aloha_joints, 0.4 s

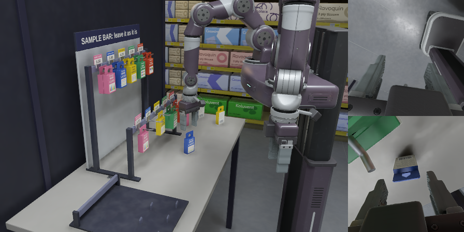R joints -4 37 53 88 -1 1 49, 356 -169 935, 0 0 -100, -69 -72 0, 66. L joints 72 4 52 114 -1 10 -71, 136 420 1069, 0 0 -100, 0 -100 0, 66. Torso joints 913. Base. Camera 416 1184 1480, 1 -94 -35, -100 -1 1
[1.255, 0.073, 0.908, 1.992, -0.012, 0.171, -1.242, 0.70, -0.066, 0.642, 0.933, 1.541, -0.020, 0.025, 0.848, 0.70, 0.913, 0.000, 0.000, 0.000]

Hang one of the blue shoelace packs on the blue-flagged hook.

[1.254, 0.083, 0.886, 2.007, -0.014, 0.168, -1.240, 0.70, -0.089, 0.701, 0.993, 1.449, -0.012, 0.000, 0.864, 0.63, 0.912, 0.000, 0.000, 0.000]
